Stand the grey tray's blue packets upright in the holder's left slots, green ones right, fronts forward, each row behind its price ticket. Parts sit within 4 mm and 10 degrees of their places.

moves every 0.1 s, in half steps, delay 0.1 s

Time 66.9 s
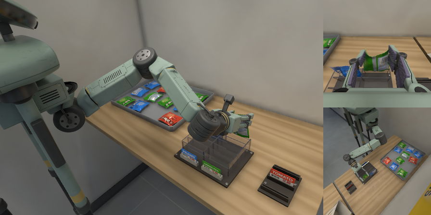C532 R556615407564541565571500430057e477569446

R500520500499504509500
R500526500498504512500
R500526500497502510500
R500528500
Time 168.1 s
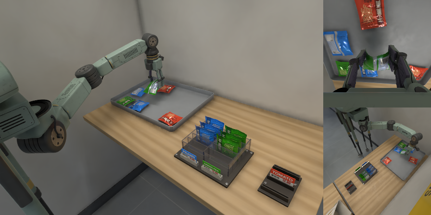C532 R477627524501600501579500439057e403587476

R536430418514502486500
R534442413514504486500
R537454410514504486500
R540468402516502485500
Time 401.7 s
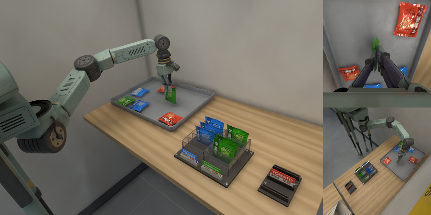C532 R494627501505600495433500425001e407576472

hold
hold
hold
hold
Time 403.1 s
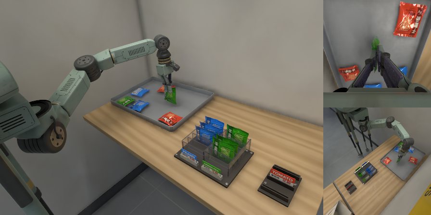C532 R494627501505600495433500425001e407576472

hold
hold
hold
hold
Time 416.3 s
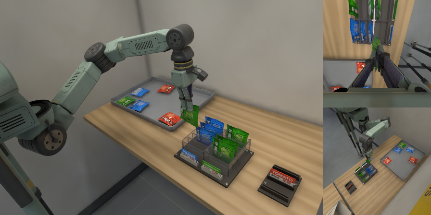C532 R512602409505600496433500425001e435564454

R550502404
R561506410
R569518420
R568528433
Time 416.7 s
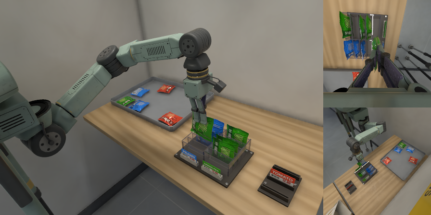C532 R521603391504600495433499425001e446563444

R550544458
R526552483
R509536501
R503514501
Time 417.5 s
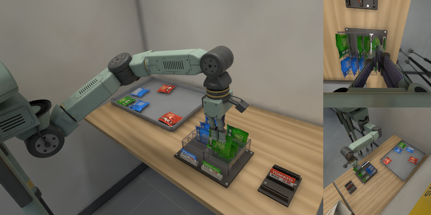C532 R532613381505600495433500425001e456568435

hold
hold
hold
hold
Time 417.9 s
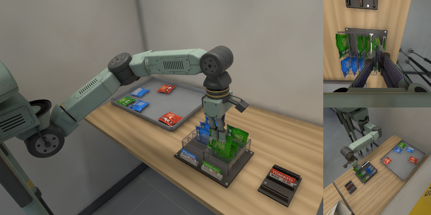C532 R532613381505600495433500425001e456568435

hold
hold
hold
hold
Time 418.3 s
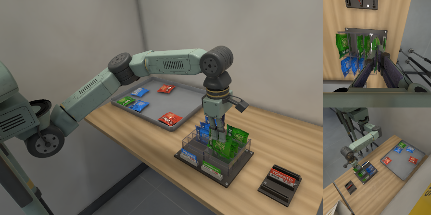C532 R532613381505600495433500425001e456568435

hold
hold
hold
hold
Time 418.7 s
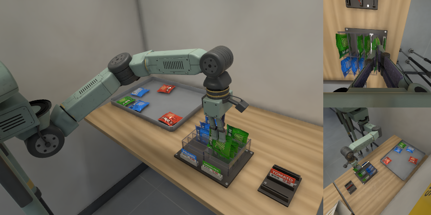C532 R532613381505600495433500425001e456568435

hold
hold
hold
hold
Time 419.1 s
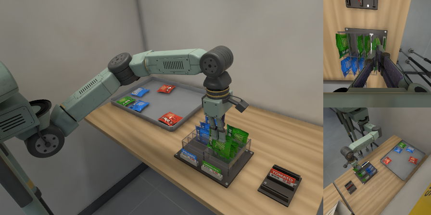C532 R532613381505600495433500425001e456568435

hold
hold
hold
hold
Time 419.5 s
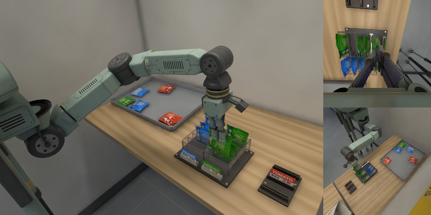C532 R532613381505600495433500425001e456568435

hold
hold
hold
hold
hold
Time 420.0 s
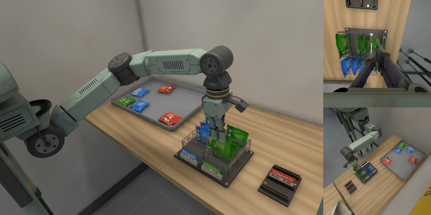C532 R532613381505600495433500425001e456568435

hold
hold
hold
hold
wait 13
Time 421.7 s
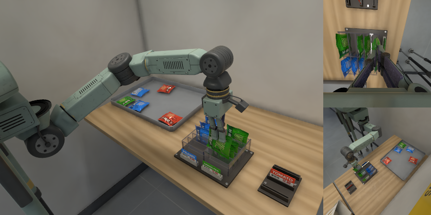C532 R532613381505600495433500425001e456568435

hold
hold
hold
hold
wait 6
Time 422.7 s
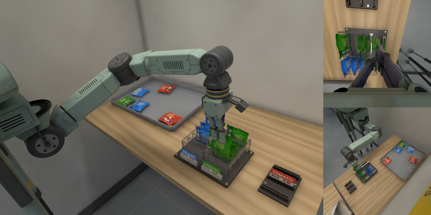C532 R532613381505600495433500425001e456568435

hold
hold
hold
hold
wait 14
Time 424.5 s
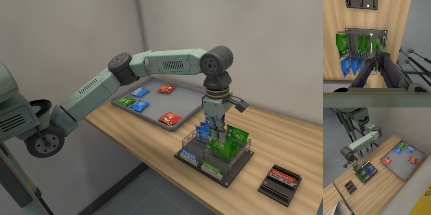C532 R532613381505600495433500425001e456568435

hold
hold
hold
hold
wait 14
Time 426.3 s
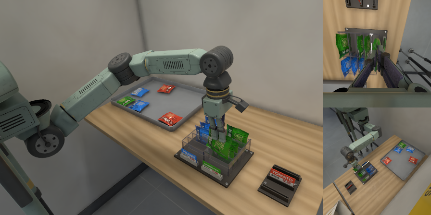C532 R532613381505600495433500425001e456568435

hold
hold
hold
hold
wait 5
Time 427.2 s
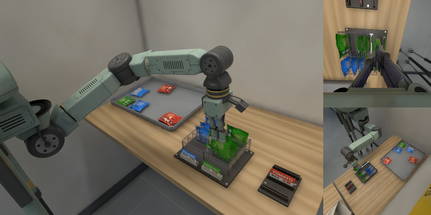C532 R532613381505600495433500425001e456568435

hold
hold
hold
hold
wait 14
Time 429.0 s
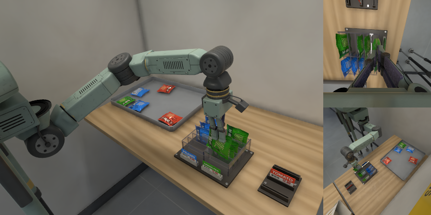C532 R532613381505600495433500425001e456568435

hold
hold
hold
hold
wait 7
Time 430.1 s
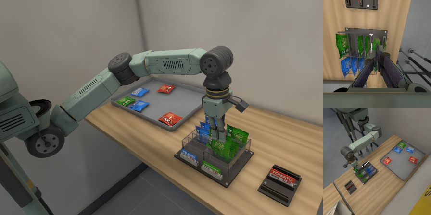C532 R532613381505600495433500425001e456568435

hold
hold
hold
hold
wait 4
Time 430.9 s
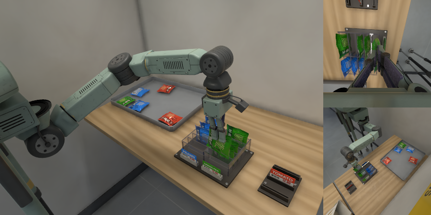C532 R532613381505600495433500425001e456568435

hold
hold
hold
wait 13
R500500506496500495500
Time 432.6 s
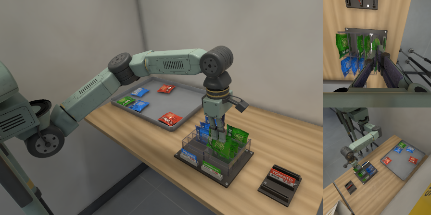C532 R532613381505600495433500425001e456568435

R500504511490500491500
R499514509492500490500
R499526503
R502538499
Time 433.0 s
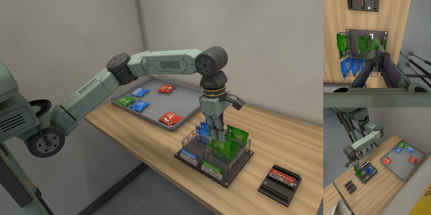C532 R532615383510599491433500425001e453570440

R503544501
R501546502
R501542502
R501532502
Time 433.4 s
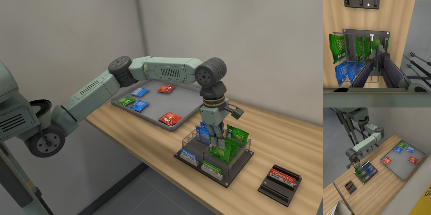C532 R532623383510599491433500425001e453574442

R500522500
R500512500
hold
hold
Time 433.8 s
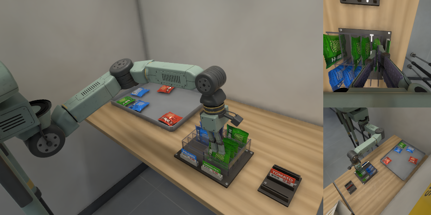C532 R532628383510599491433500425001e454576442

hold
hold
hold
hold
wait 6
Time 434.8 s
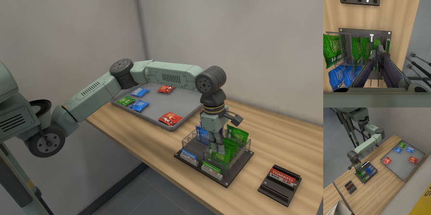C532 R532628383510599491433500425001e454576442

hold
hold
hold
hold
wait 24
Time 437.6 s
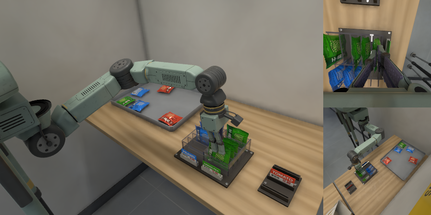C532 R532628383510599491433500425001e454576442

R500502500498500501500
R500504500497500499500
R500504500
R500504500
hold
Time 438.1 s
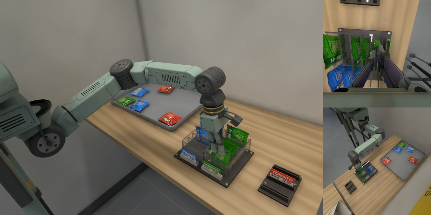C532 R532629383510599490433499425001e453577443

hold
hold
hold
hold
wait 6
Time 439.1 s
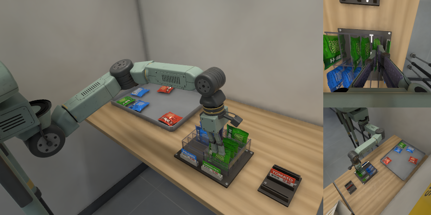C532 R532629383510599490433499425001e453577443

hold
hold
hold
hold
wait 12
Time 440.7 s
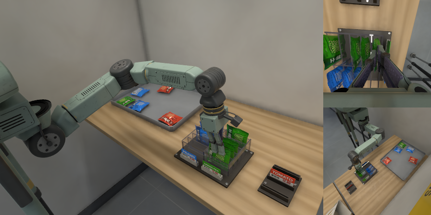C532 R532629383510599490433499425001e453577443

hold
hold
hold
hold
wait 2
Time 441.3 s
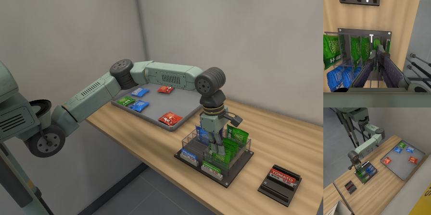C532 R532629383510599490433499425001e453577443

hold
hold
hold
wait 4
R500502500
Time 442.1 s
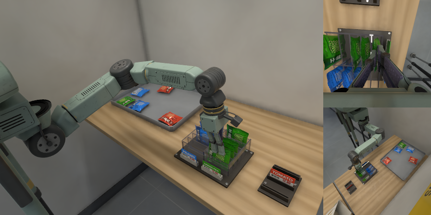C532 R532629383510599490433499425001e453577443

R500504500
hold
hold
R500500500
hold
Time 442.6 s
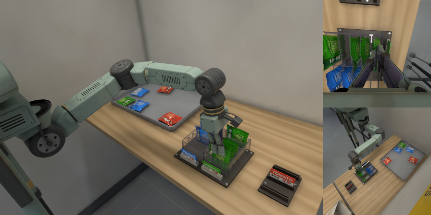C532 R532629383510599490433499425001e453577443

hold
hold
hold
hold
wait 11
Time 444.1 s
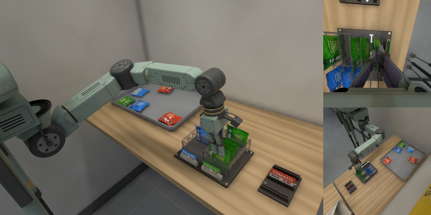C532 R532629383510599490433499425001e453577443

hold
hold
hold
hold
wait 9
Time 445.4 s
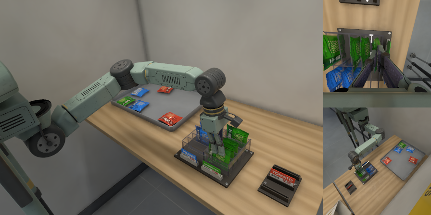C532 R532629383510599490433499425001e453577443

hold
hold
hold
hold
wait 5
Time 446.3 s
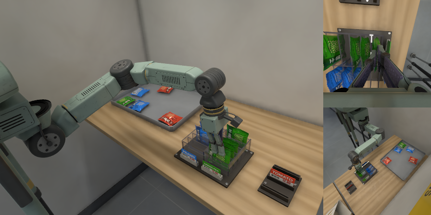C532 R532629383510599490433499425001e453577443

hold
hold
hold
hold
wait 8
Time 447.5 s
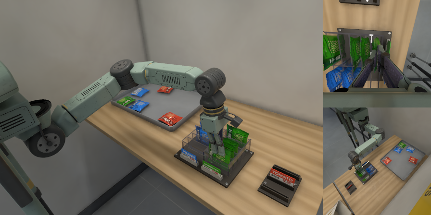C532 R532629383510599490433499425001e453577443

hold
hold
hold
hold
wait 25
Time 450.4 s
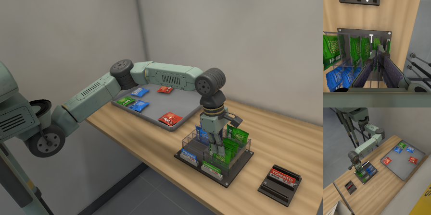C532 R532629383510599490433499425001e453577443

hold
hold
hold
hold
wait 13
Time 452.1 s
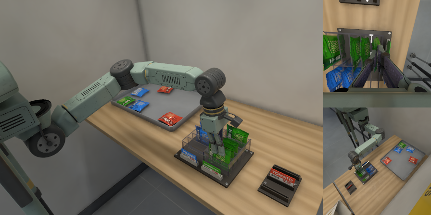C532 R532629383510599490433499425001e453577443

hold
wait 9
R499500503
R497500503
R497500503
